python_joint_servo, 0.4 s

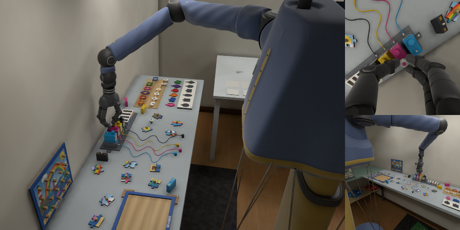R joints 87 41 -113 87 -62 -1 85, 814 -307 919, 4 3 -100, 62 78 5, 11, tips 0 -17 176, 15 17 177, -15 17 178. Torso joints 879. Base. Camera 265 1012 1842, 14 -84 -53, -99 -17 1
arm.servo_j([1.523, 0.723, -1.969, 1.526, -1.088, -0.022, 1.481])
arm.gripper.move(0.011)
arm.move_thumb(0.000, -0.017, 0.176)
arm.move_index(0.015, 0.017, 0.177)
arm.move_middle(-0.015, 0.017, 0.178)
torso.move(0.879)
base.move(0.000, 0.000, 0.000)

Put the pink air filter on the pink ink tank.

arm.servo_j([1.517, 0.722, -1.969, 1.521, -1.083, -0.025, 1.478])
arm.gripper.move(0.013)
arm.move_thumb(0.000, -0.018, 0.176)
arm.move_index(0.015, 0.019, 0.177)
arm.move_middle(-0.015, 0.019, 0.178)
